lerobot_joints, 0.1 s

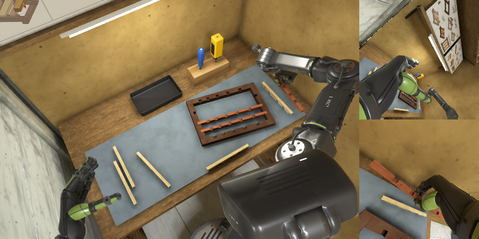R joints 51 92 -77 83 -119 88 -64, 237 -693 96, -15 4 -99, -50 -87 4, 7, tips 15 37 124, 24 59 125, 6 59 125, -10 41 58, -21 41 53. L joints 36 14 15 128 86 -86 84, 386 107 480, -20 -98 8, -97 21 10, 96, tips 15 12 123, 21 -106 124, 4 -106 125, -13 -107 122, -28 -104 102. Torso joints 457. Base. Camera 95 140 1078, 35 -37 -86, -80 -60 -6
{"right_j1.pos": 51.1, "right_j2.pos": 92.4, "right_j3.pos": -77.4, "right_j4.pos": 83.4, "right_j5.pos": -118.7, "right_j6.pos": 87.7, "right_j7.pos": -64.2, "right_grip.pos": 7, "right_thumb_x.pos": 15.2, "right_thumb_y.pos": 36.6, "right_thumb_z.pos": 123.8, "right_index_x.pos": 23.6, "right_index_y.pos": 58.7, "right_index_z.pos": 125.0, "right_middle_x.pos": 5.8, "right_middle_y.pos": 58.6, "right_middle_z.pos": 125.2, "right_ring_x.pos": -9.7, "right_ring_y.pos": 41.2, "right_ring_z.pos": 57.8, "right_little_x.pos": -21.4, "right_little_y.pos": 40.7, "right_little_z.pos": 52.5, "left_j1.pos": 36.2, "left_j2.pos": 13.7, "left_j3.pos": 14.8, "left_j4.pos": 128.3, "left_j5.pos": 85.7, "left_j6.pos": -86.4, "left_j7.pos": 84.2, "left_grip.pos": 100, "left_thumb_x.pos": 15.0, "left_thumb_y.pos": 12.0, "left_thumb_z.pos": 123.1, "left_index_x.pos": 21.1, "left_index_y.pos": -105.7, "left_index_z.pos": 124.2, "left_middle_x.pos": 4.0, "left_middle_y.pos": -106.2, "left_middle_z.pos": 125.3, "left_ring_x.pos": -12.6, "left_ring_y.pos": -106.9, "left_ring_z.pos": 121.5, "left_little_x.pos": -28.2, "left_little_y.pos": -104.4, "left_little_z.pos": 102.2, "t1.pos": 456.9, "forward.pos": 0.0, "left.pos": 0.0, "turn_left.pos": 0.0}

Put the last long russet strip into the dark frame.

{"right_j1.pos": 52.5, "right_j2.pos": 87.6, "right_j3.pos": -75.4, "right_j4.pos": 80.2, "right_j5.pos": -117.6, "right_j6.pos": 96.4, "right_j7.pos": -57.5, "right_grip.pos": 0, "right_thumb_x.pos": 16.9, "right_thumb_y.pos": 49.8, "right_thumb_z.pos": 119.2, "right_index_x.pos": 22.3, "right_index_y.pos": 51.8, "right_index_z.pos": 122.4, "right_middle_x.pos": 5.5, "right_middle_y.pos": 51.0, "right_middle_z.pos": 122.0, "right_ring_x.pos": -9.7, "right_ring_y.pos": 41.7, "right_ring_z.pos": 56.9, "right_little_x.pos": -21.2, "right_little_y.pos": 41.1, "right_little_z.pos": 51.7, "left_j1.pos": 36.2, "left_j2.pos": 13.6, "left_j3.pos": 14.8, "left_j4.pos": 128.3, "left_j5.pos": 85.7, "left_j6.pos": -86.4, "left_j7.pos": 84.2, "left_grip.pos": 100, "left_thumb_x.pos": 15.0, "left_thumb_y.pos": 11.9, "left_thumb_z.pos": 123.1, "left_index_x.pos": 21.1, "left_index_y.pos": -105.6, "left_index_z.pos": 124.2, "left_middle_x.pos": 4.0, "left_middle_y.pos": -106.2, "left_middle_z.pos": 125.3, "left_ring_x.pos": -12.6, "left_ring_y.pos": -106.9, "left_ring_z.pos": 121.5, "left_little_x.pos": -28.2, "left_little_y.pos": -104.4, "left_little_z.pos": 102.2, "t1.pos": 456.9, "forward.pos": -0.1, "left.pos": 0.0, "turn_left.pos": 0.0}
